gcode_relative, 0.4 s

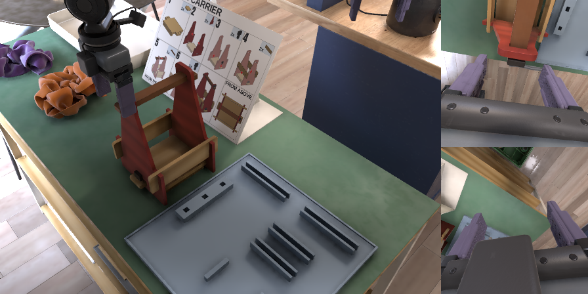R 461 58 1182, 0 0 -100, 0 -100 0, 94. L 188 606 1133, 0 0 -100, -70 -71 0, 78. Base. Camera -437 374 1628, 71 3 -70, 4 -100 0

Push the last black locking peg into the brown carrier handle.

T2 G91 G1 X3.1 Y-2.9 Z-0.2 A-0.1 B0.0 C7.0 S78.3
